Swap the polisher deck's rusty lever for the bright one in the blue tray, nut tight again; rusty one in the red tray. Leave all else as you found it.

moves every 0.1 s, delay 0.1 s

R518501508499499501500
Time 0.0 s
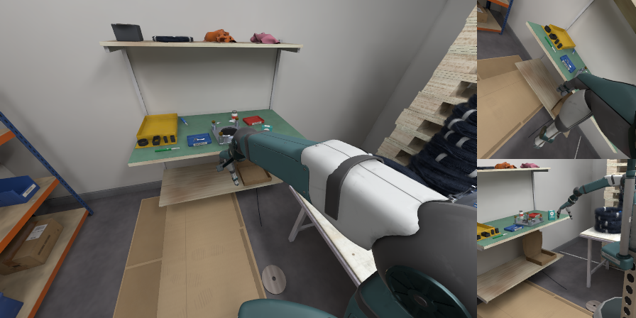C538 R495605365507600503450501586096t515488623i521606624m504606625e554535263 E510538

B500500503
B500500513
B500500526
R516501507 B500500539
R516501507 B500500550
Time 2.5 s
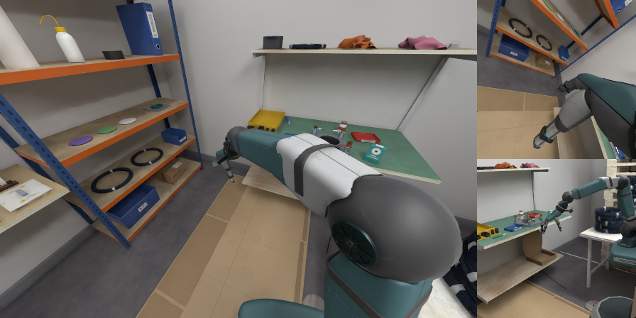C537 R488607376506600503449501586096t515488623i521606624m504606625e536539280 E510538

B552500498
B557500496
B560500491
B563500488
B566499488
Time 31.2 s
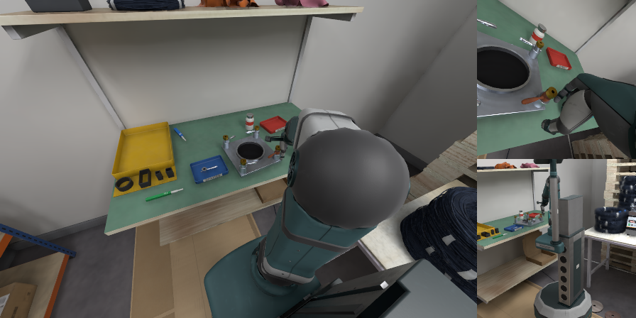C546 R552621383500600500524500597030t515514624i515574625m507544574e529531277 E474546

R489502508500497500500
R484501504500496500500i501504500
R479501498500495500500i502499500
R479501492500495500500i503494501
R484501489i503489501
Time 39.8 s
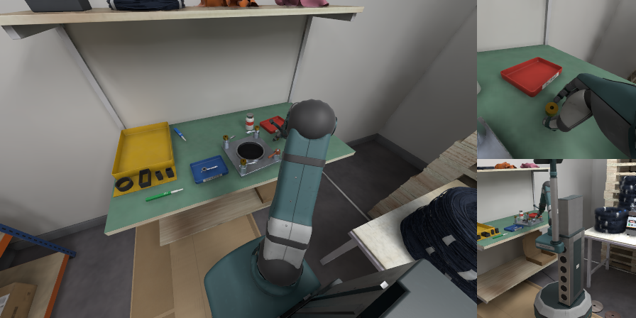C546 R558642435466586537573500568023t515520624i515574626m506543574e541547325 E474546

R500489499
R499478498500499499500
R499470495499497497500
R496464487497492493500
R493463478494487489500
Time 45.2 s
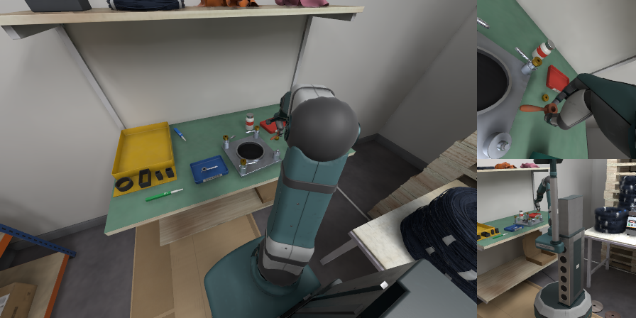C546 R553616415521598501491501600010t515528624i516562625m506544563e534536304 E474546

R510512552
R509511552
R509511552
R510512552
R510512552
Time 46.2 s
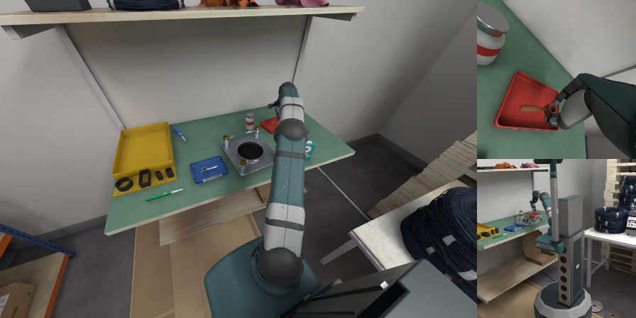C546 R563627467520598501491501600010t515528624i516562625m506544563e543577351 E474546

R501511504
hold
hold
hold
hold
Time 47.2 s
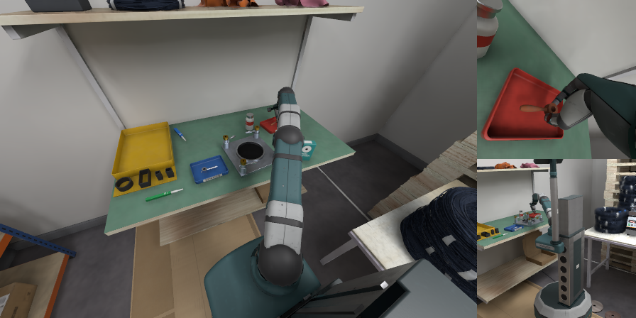C546 R563634471521598502491500600010t515528624i516562625m506544563e543583354 E474546

R499517500
R499512500t501512497i502487496
R500507500t500504499i500496499
Rt500499500i500501500
R500501499t500497500i500503500
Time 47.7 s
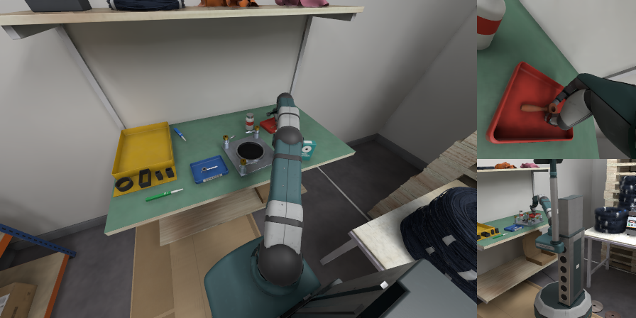C546 R563640471521598502491500600011t515527624i515562625m506544563e543584354 E474546

Rt500495500i500505500
Rt500493500i500509500m500501504
Rt500496500m500499506
Ri500505500m500501507
Rm500500506
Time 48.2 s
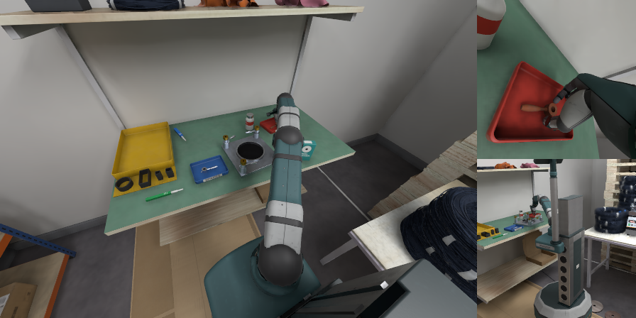C546 R563640471521598502491500600022t515521624i515572625m506544567e543583354 E474546

Rt500501500m500500505
Rm500499504
Rm500500502
Rm500500502
R500500500t500497500i500503500
R500496499
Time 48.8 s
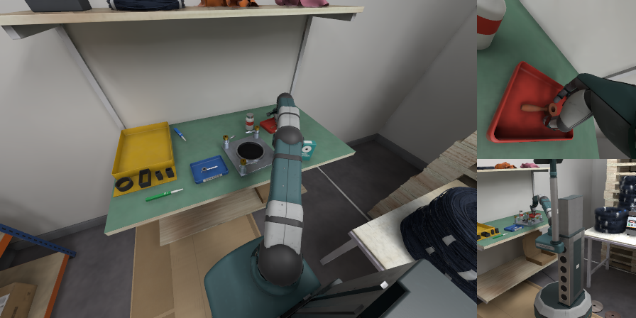C546 R563640471521598502491500600022t515521624i515573625m506544574e543583354 E474546

R499490499
R499477499
R498467498
R492459491500501502500
R485457484501502503500
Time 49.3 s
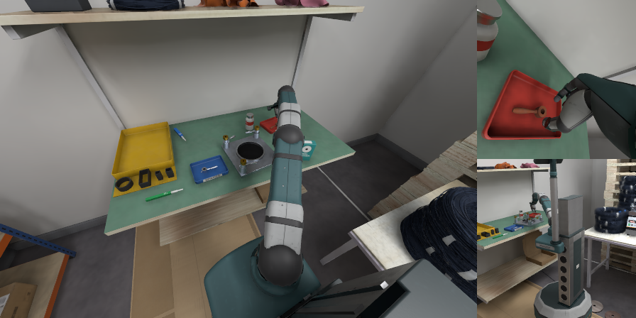C546 R563629470520598502491500600026t515519624i515575625m506544574e543582353 E474546

R476465474502504505500
R468477467502505506500
R464488462502505507500
R462495461502505508500
R461499461502505508500
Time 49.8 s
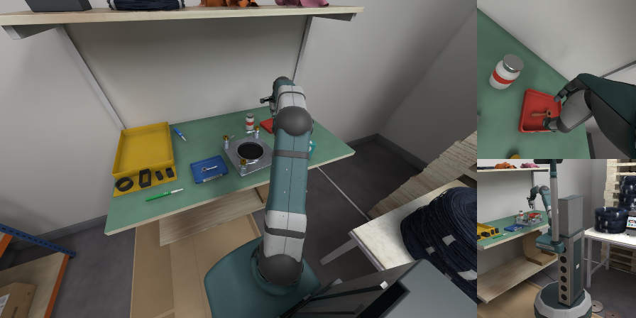C546 R548615455511599505499495600026t515519624i515575625m506544574e537558338 E474546

R461500461501504508500
R461499461501504508500
R461499461501503508500
R461499460501503508500
R461500461501503508500
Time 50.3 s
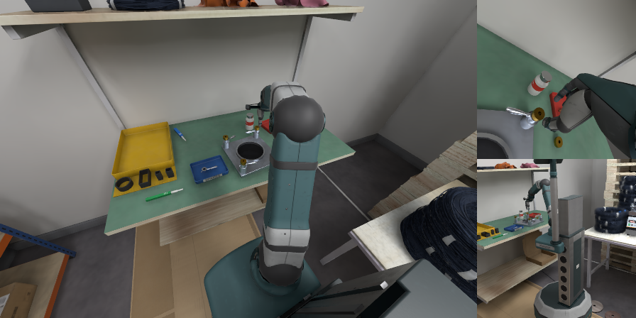C546 R528614434497600509506492599026t515519624i515575625m506544574e530542318 E474546

R460500461500502509500
R460499461500502509500
R460499461500501509500
R460499461500501509500
R460499461499500509500
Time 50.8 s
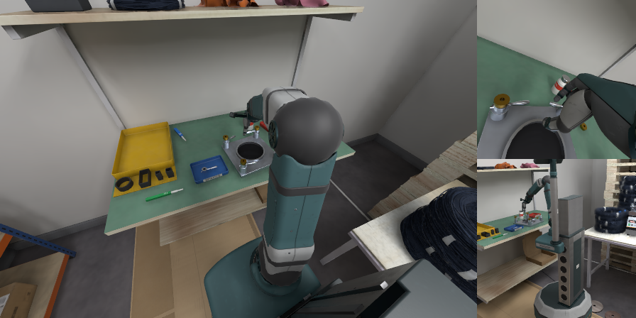C546 R508613414482598511512491599026t515519624i515575625m506544574e527534299 E474546

R460499462499500509500
R460499461499499509500
R459499461499498509500
R459499461499498509500
R459500462498498509500
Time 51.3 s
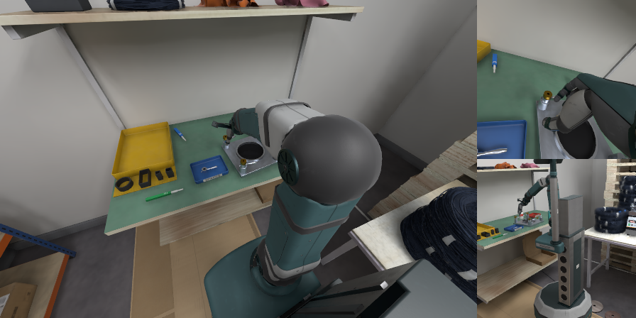C546 R488612393467594510512493599026t515519624i515575625m506544574e528531283 E474546

R459502462497497509500
R459506462497496509500
R463518466498496508500
R469530471498497507500
R478538481498498505500
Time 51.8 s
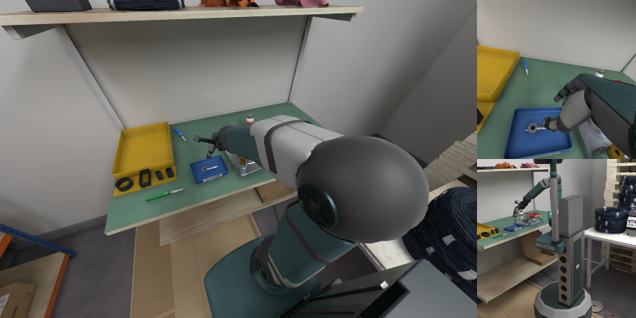C546 R470617374453588505508498600026t515519624i515575625m506544574e531531274 E474546

R487538490
R494530496499499501500
R497519498
R499510499
hold
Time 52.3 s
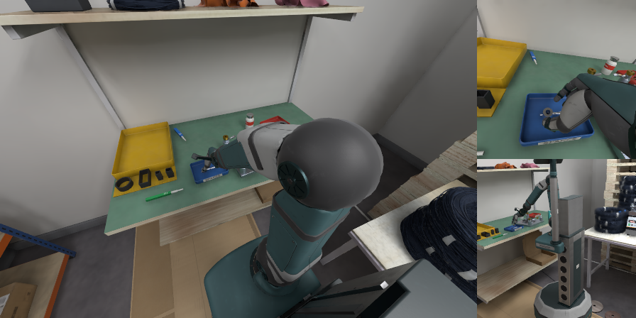C546 R465631370450587503506500600026t515519624i515575625m506544574e527531281 E474546

hold
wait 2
R499504502
R499507503
R497513505
R496517506t500501500
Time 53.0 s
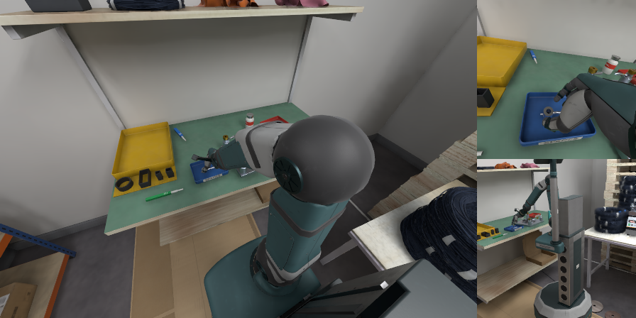C546 R465632371450587503506500600026t515519624i515575625m506544574e526532283 E474546

R496518506t500506500i500495500m500500499
R497516504t500502500i500497500m500499500
R499512502t500507499i500494499m500500499
R500509501t500499500i499500500m500500501
R500506500i500501500
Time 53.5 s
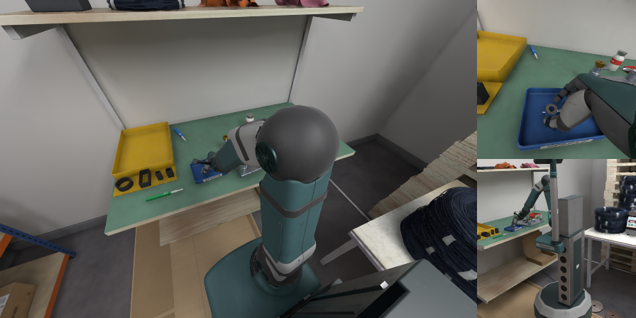C546 R463640373450587503506500600020t515522624i515572625m506543574e521533291 E474546

hold
hold
hold
Rt500504500i500496500
Rm500500499
hold
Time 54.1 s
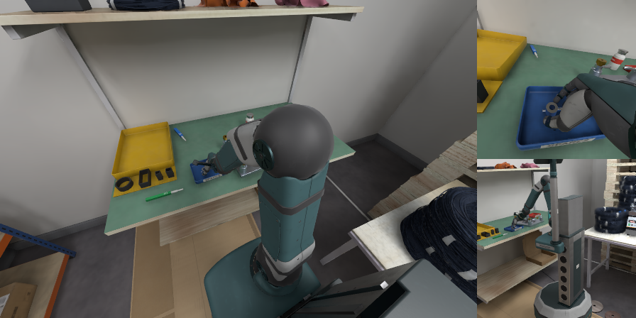C546 R463641373450587503506500600019t515523624i515571625m506544575e521533292 E474546

Rt500503500i500496500
Rt500503500i500496500
hold
Rt500503500i500496500
Rt500503500i500496500
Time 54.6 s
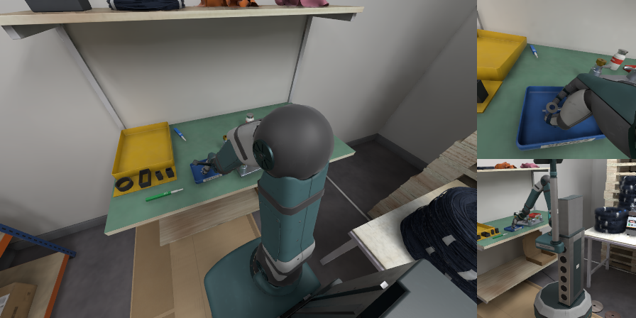C546 R463641373450587503506500600013t515527624i516566625m507544574e521533292 E474546

Rt500501500i500498500
Rt500505499i500495499
Rt501512496i502488496m500500497
Rt501518495i502483494
Rm500500497
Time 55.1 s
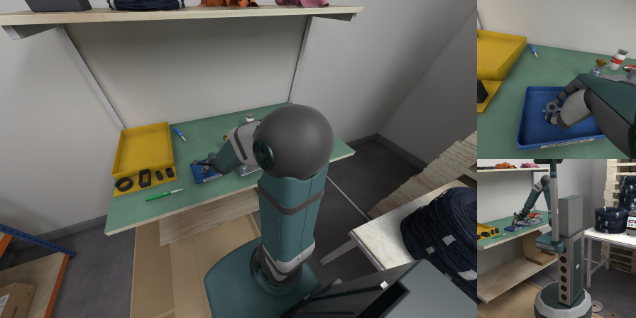C546 R463641373450587503506500600010t515529624i516564625m507544572e521533292 E474546

Rt501517495i502483495m500500497
Rm500500497
Rm500500497
Rm500500497
R500500500
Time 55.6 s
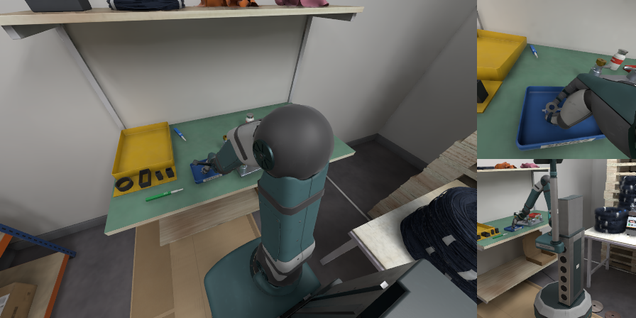C546 R463641373450587503506500600009t515530624i515563625m507544568e521533292 E474546

R500496500m500500497
R500489500
R501478500m500500497
R504467502500501500500t501511497i502489496
R514461508500504500500t500507499i501493498m500501498
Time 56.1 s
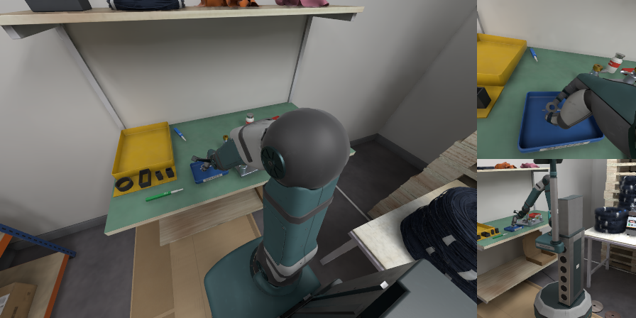C546 R463634373450587503506500600009t515530624i515563625m507544564e523532288 E474546

R525463514500507500500
R535474521500510500500
R543486525500512499500t501510497i501491497
R548492526500513499500t501512497i502489497
R551494524500513500500t501513496i502488496
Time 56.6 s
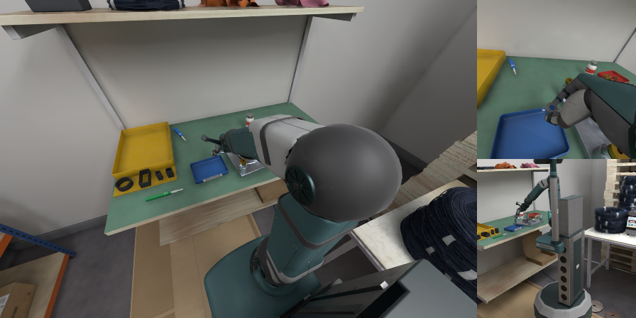C546 R479620383451587510522500598010t515529624i515564625m507545563e529531278 E474546

R552494522501513500500t501515496i502486496
R554494520500513499500t502517495i503484495
R556494516500514499500i503483494
R557493513500514500500
R557493508501514500500
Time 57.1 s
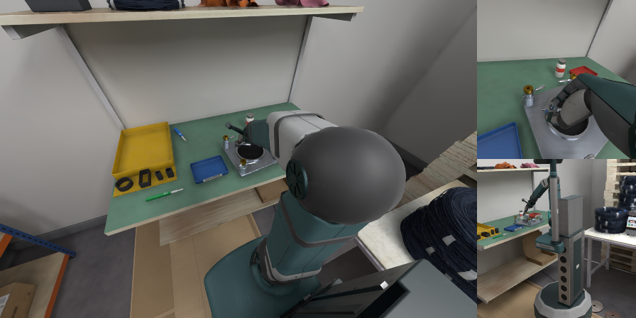C546 R505616393455586522544501590009t515530624i516563625m507545563e529531277 E474546

R558493504500513499500
R558493498500513499500
R558492495500514499500
R558493492500514499500
R556497492500513499500
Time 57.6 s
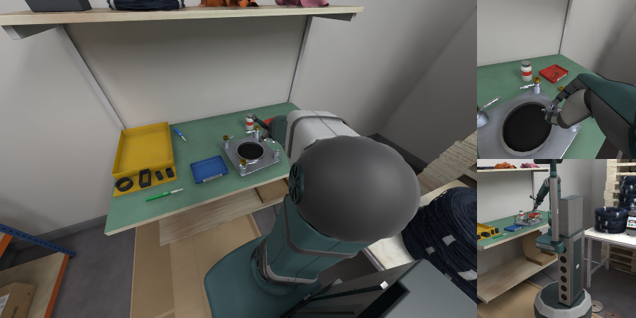C546 R533611394461586532564500577009t515530624i516563625m507545563e529531274 E474546

R546509493500511499500
R533521495500508499500
R519523497
R509517498t501515496i502487496
R504510498500501500500t501509497i501492498
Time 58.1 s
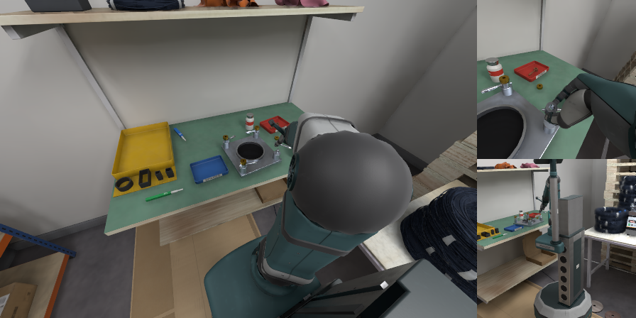C546 R549616392466587537574500567009t515529624i516563625m507545563e529531275 E474546

Rt501507498i501494499
hold
Ri501493498
hold
R500502501498497498500
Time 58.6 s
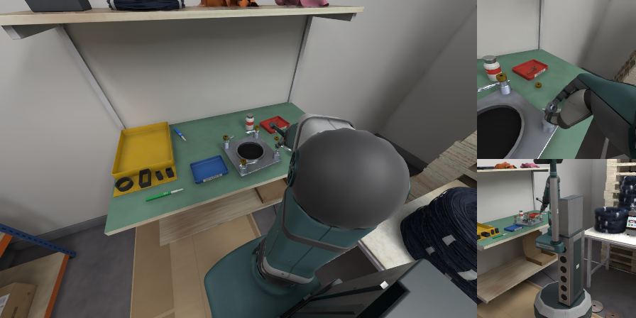C546 R550618391467587537575500567010t515529624i516564625m507545563e529531276 E474546

R500503501496495496500
R500504501494493494500
R500505501494491493500
R500506501494492494500
R500507501496494496500
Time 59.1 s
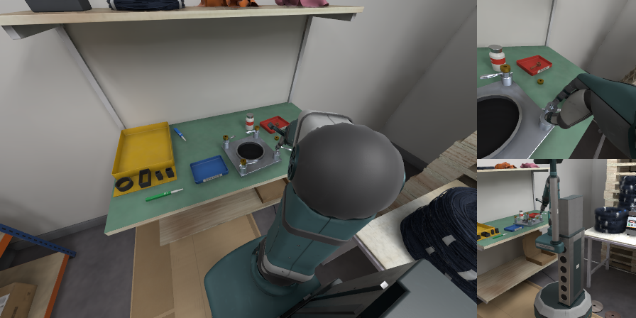C546 R550620392471592526566499575010t516529624i515564625m507545563e530531279 E474546

R500509500497496497500
R499509500499498499500
R499510500
R500512500
R500512500
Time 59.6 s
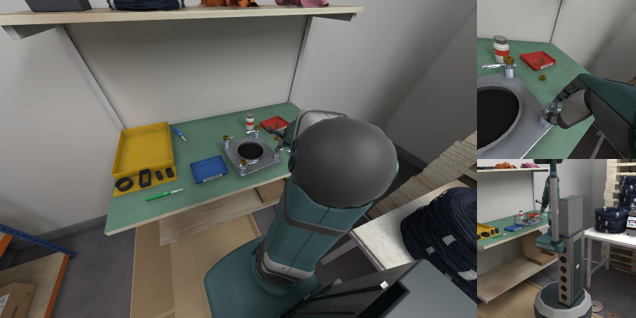C546 R550624392473594522563500578010t516529624i515564625m507545563e530531282 E474546

R500510500t500505499i501494499
R500506500t500502500i500498500
Rt500499500i500501500
Rt500497500i500503500
Rt500495500i500505500
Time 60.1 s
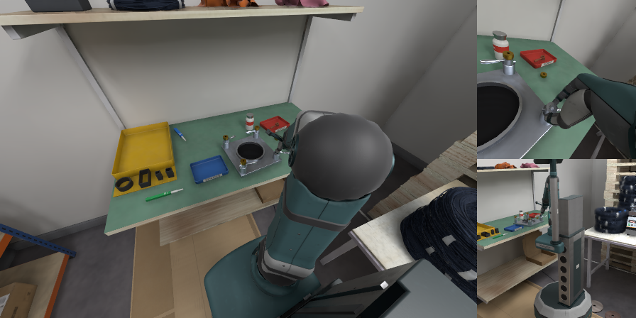C546 R550627391473594522563500578012t515528624i515565626m507545563e531532284 E474546

Rt500492500i500508500m500499505
Rt500494500i500506500m500499506
Rt500497500
Rm499500506
Rm499500506
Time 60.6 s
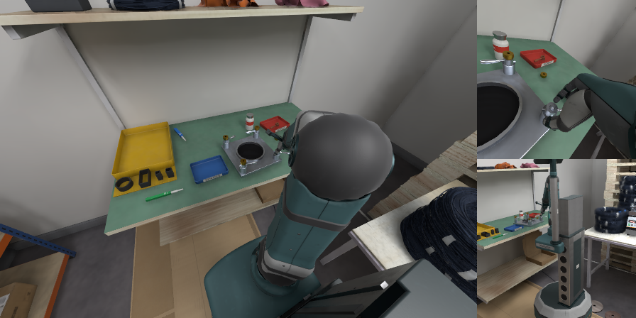C546 R550627391473594522563500578023t515521624i515573626m507544568e531532284 E474546

hold
Rm500500502
Rm500500501
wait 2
R500496500
R500490501t500506500i500493500
R503485503499497497500t500512500i500487500
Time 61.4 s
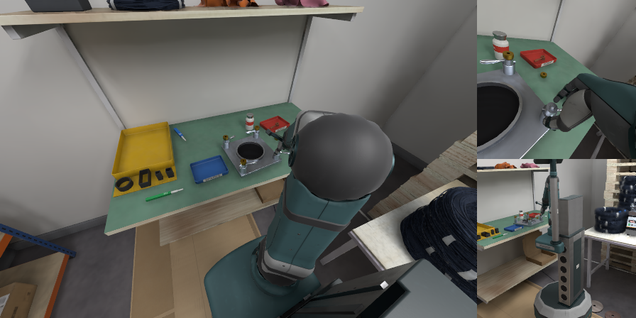C546 R550626391473594522563500578023t515521624i515573626m506544574e531532283 E474546

R507484505497494494500t500509500i500490500
R511490508495491492500t500506499i500494499
R513497510494488490500t500503500i500497500
R514501511494487489500t501503499i501494499
R514502510494486489500t501509497i502488496m500500497
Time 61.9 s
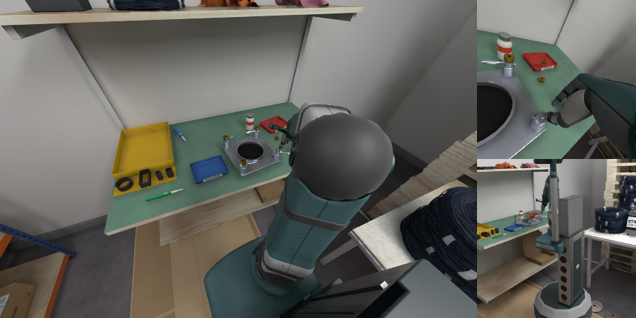C546 R554620394481597513553499585006t515531624i516562625m506544574e531532285 E474546

R514503509494486489500t500501500i500497499m500500501
R514505509494487489500t500506498i500494498m500500499
R511513507496490492500t499497501i499504502m500500502
R507520502498494495500t501505499i501496499m500500498
R503518491t500496502i499507502m500500501
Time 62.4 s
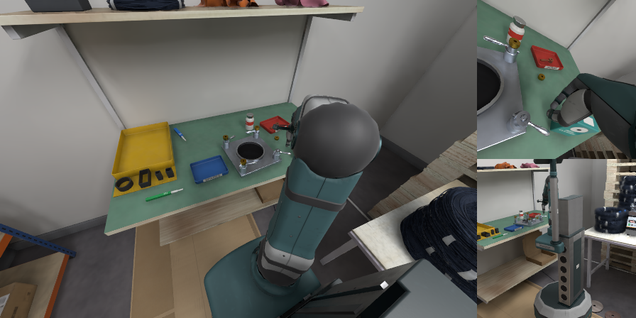C546 R562623399498600501532500595000t516537622i517554623m506544573e534533294 E474546

R500511480
R497504473500501500500
R495502472
R490501474
R484501477500498500500
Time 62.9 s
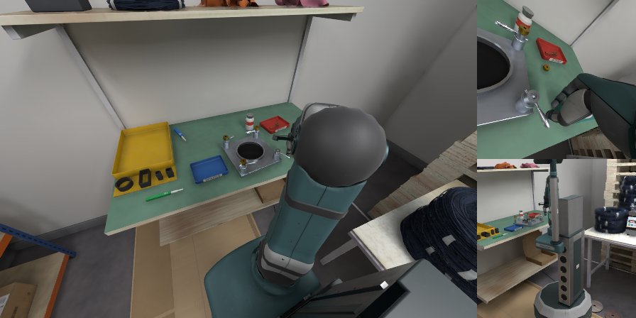C546 R562628389500600500531500595003t515534624i516560625m506544574e533532288 E474546

R478501482499496500500
R475501488499494500500
R473501493499494500500
R474502497500494500500
R479501500500495500500
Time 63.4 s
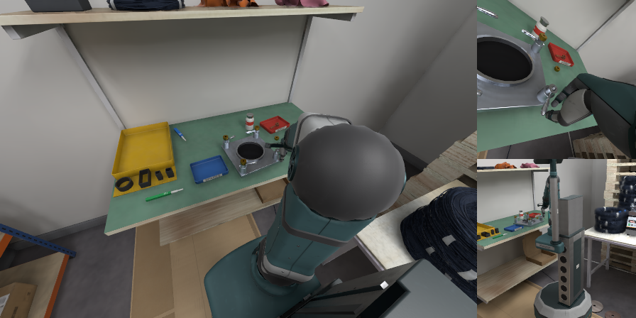C546 R551628380500600500524500597003t515533624i516560625m506544574e529531278 E474546

R484501502500496500500
hold
R496501501
hold
hold
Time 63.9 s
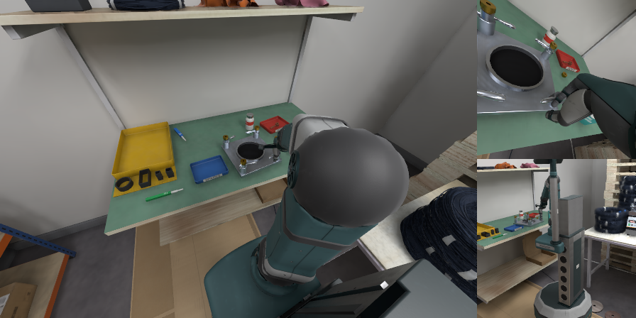C546 R545628381500600500518500598003t515533624i516560625m506544574e529531277 E474546

hold
hold
R500497499
R501491499t499494500i499506500
R502482498500501500500t499485500i499515500
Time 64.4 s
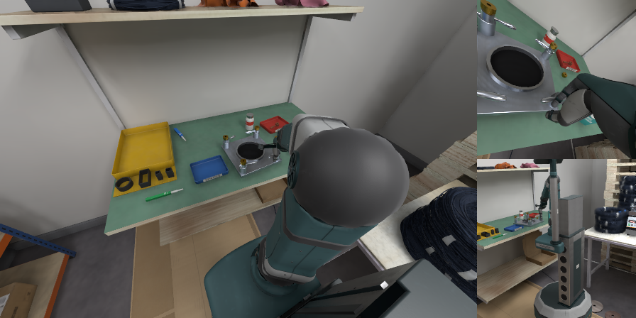C546 R544627380500600500518500598003t515533624i516560625m506544574e529531276 E474546

R502476498t500486500
R502474501500502501500
R503477506501503502500i500504500
R506485518502507504500
R509493530504511507500
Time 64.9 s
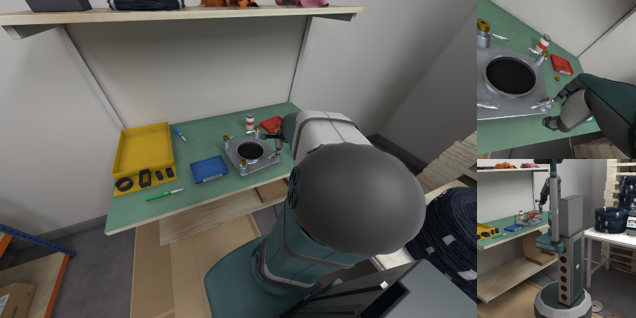C546 R545615381499600501521499598025t515519624i515575625m506544574e528531271 E474546

R512502541506515510500
R515506547507517511500
R516508549508518512500
R516509550509518513500
R516509550509518513500
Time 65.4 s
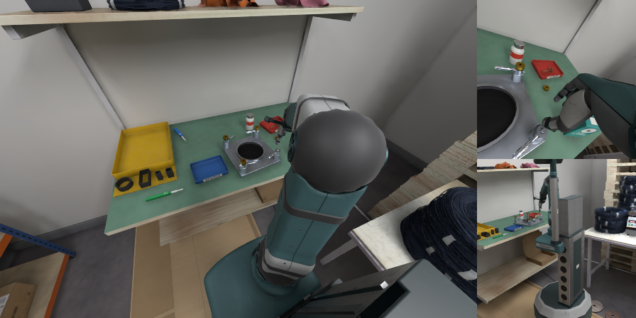C546 R551615402483598512546497589026t515519624i515575625m506544574e532532289 E474546

R515511549509517513500
R514518546509516513500
R513526540508514511500
R510533528506510508500
R506535516504505504500
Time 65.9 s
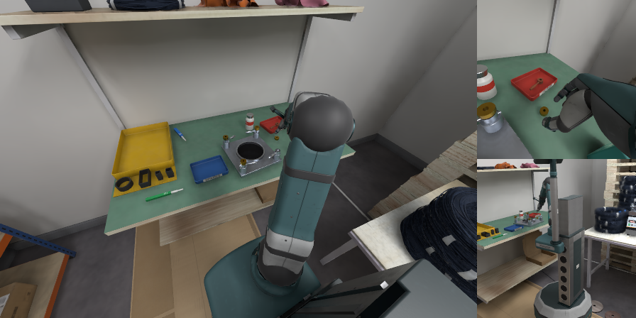C546 R557622427468589532570499571026t515519624i515575625m506544574e537539311 E474546

R502528506502502502500
R501518501
R501509499
hold
hold
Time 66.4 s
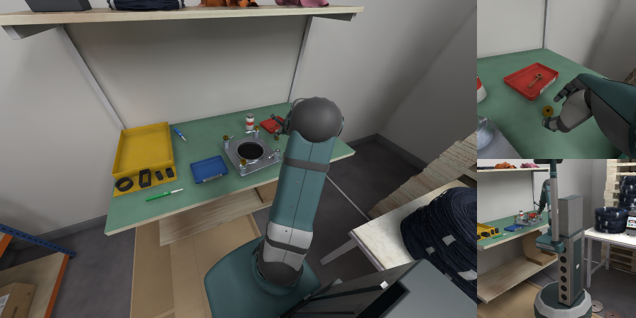C546 R558634431466587536574500568026t515519624i515575625m506544574e539543319 E474546

R500501500
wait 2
R500505503
R500510505t500502500i500499500
R500516508i500498500
R501518508
R501517506
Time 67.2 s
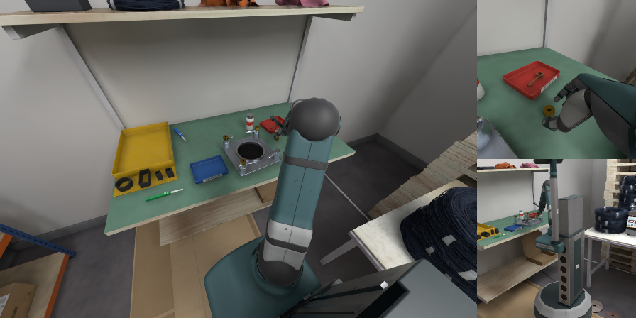C546 R558637433466587536573500568024t515520624i515575625m506544574e540545321 E474546

R501512503
R500507501
hold
hold
hold
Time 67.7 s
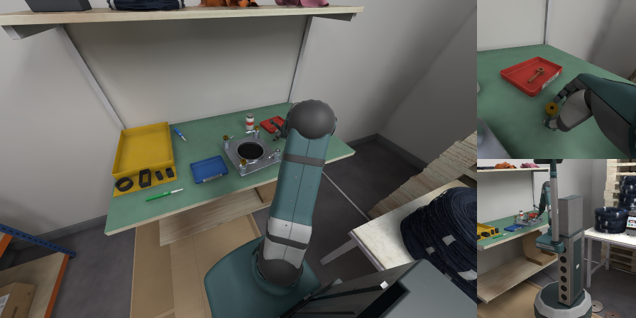C546 R559642435466587536573500568023t515521624i515574625m506544574e541547325 E474546

hold
Rt500505500i500495500
hold
Ri500495500
Rt500504500i500494500
Rt500504500i500495500
Rt500505500i500494500
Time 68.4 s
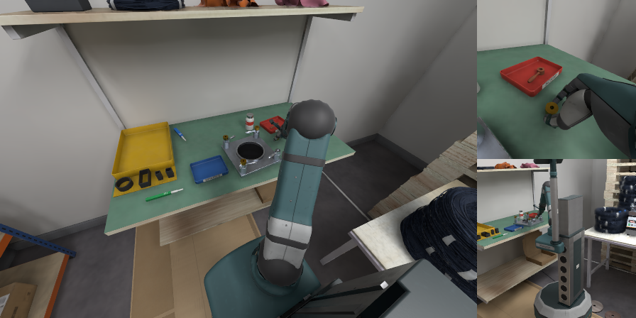C546 R559642435466587536573500568015t516526625i515567626m506544574e541547325 E474546

Rt500501500i500498500
Rt500505498i501494498m500500499
Rt500510497i501489497m500500497
Ri501491497
Rt500506499i500495499m500500497
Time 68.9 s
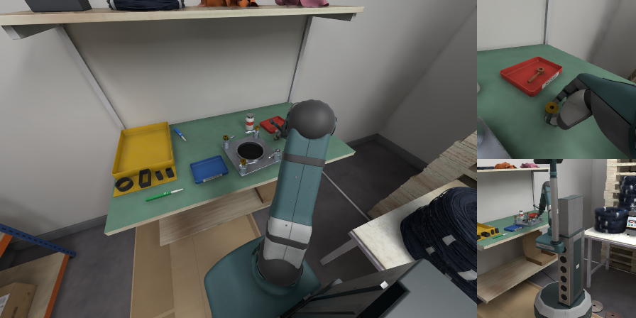C546 R559642435466587536573500568012t515527624i515564625m506544573e541547325 E474546

Rm500500497
Rm500500497
Rm500500497
hold
R500499500t501505499m500500497
R500494500
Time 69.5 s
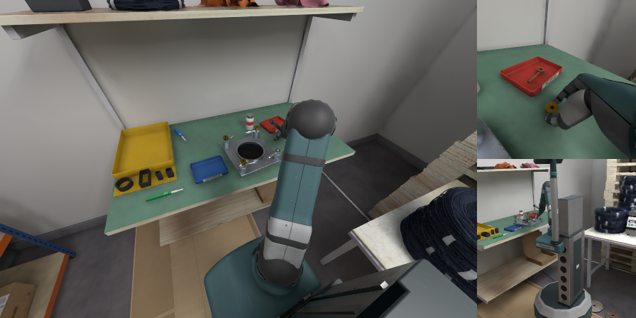C546 R559642435466587536573500568012t515527624i515565626m506544568e541547325 E474546

R500485499
R499475497
R498468491
R496464481
R494467469
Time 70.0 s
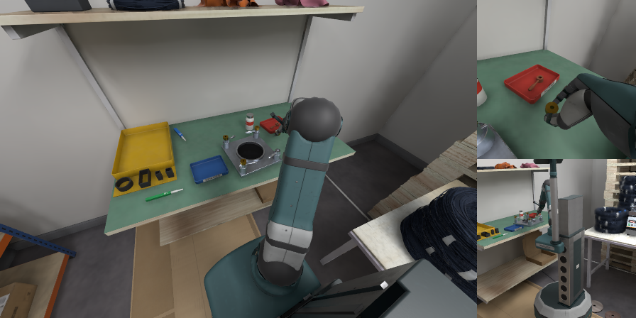C546 R558631432466587537573500568012t515527624i515565626m506544566e539543319 E474546

R491475459500500500500t500507498i501493498m500501499
R490483454t500508498i501492498m500501498
R489487452t501509498i502490497
R489488452499500500500t501510498i502489497m500500498
R489488452t501512497i502488496
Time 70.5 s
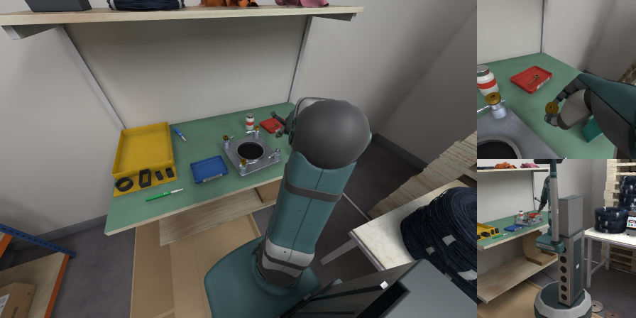C546 R554619410466586537574499567012t515528624i515564625m506545564e534534297 E474546

R490492456
R492499463499501500500
R495506475t502513497
R497510488
R499510496t502508498i501493498
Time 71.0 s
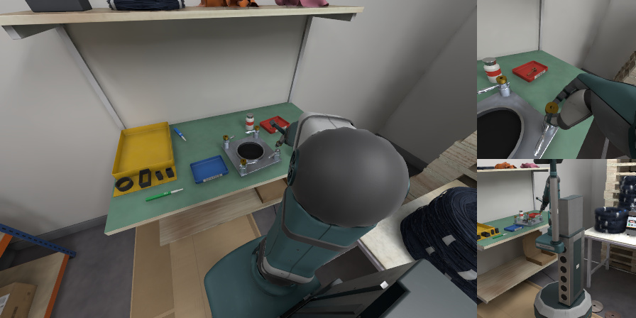C546 R550617392467587537574500567011t515528624i515564625m506545563e529531277 E474546

R499506500500500500500t501505499i501496499
Rm500500501
hold
Rm500500502
R500503500
